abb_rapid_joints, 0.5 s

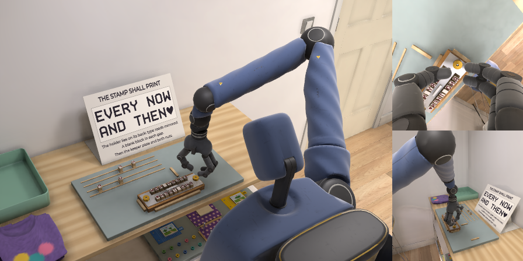R joints 127 32 -126 125 -61 17 -37, 619 -148 90, -1 0 -100, -83 -56 1, 24, tips 0 -24 159, 15 23 160, -15 23 160. Torso joints 551. Base. Camera -498 650 1310, 66 -46 -60, -54 -84 6
MoveAbsJ [126.9,32.4,-126.0,125.2,-61.2,17.4,-36.9], vmax, fine, tool0;
g_MoveTo 23.9;
Set_thumb [0.0,-23.8,158.7];
Set_index [15.2,22.6,159.9];
Set_middle [-15.2,22.5,160.0];
Set_torso [550.7];
Set_base [0.0,0.0,0.0];

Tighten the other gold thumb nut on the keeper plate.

MoveAbsJ [124.5,31.8,-127.4,124.8,-59.7,14.5,-36.9], vmax, fine, tool0;
g_MoveTo 24.2;
Set_thumb [0.0,-24.2,159.0];
Set_index [15.2,23.0,160.2];
Set_middle [-15.2,22.2,160.2];
Set_base [-0.1,0.0,0.0];
